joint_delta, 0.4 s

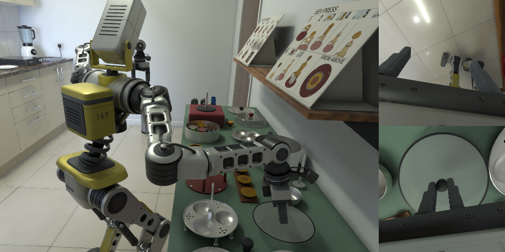R joints 108 136 -103 101 -110 80 -151, 118 -666 48, 13 -23 -97, -89 -46 -1, 21. L joints 123 58 -109 91 -73 99 -148, 452 330 235, 0 0 -100, 0 -100 0, 110. Torso joints 333. Base. Camera -513 -813 534, 73 58 -36, 63 -77 4

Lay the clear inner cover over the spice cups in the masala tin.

R477492591627550591514495 L500500500500500500500500 B500500500
